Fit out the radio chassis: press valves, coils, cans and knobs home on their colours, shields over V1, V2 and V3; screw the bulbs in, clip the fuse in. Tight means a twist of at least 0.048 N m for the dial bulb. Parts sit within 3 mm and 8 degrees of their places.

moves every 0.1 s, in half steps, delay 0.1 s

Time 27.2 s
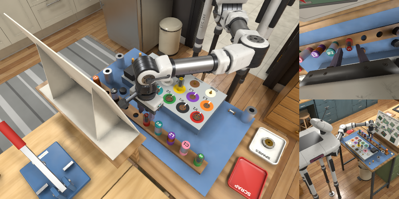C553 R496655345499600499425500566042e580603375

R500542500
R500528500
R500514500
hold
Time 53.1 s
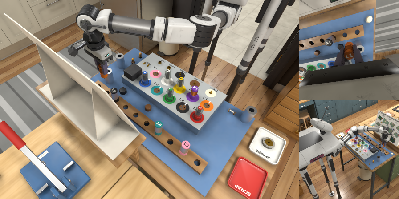C553 R452640389499600499425500566025e539595391

R595456472
R603476471
R607492469e606486468
R606498468e608490475
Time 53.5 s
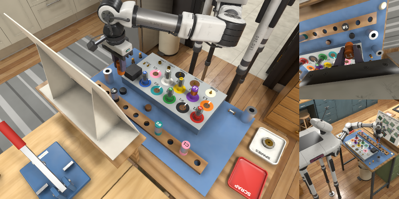C553 R476632383499600499425500566025e564588382

R607500469
R607500469
R607500469
R607500469503500500500
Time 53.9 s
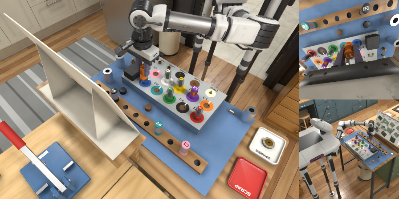C553 R498632377499600499425500566025e586588379

R609500468
R606500468
R606500468
R607498469
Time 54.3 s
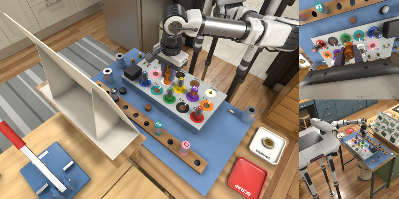C553 R521632370499600500425499566025e608591380

R607498469
R605502470
R602514470
R598530472e579522536
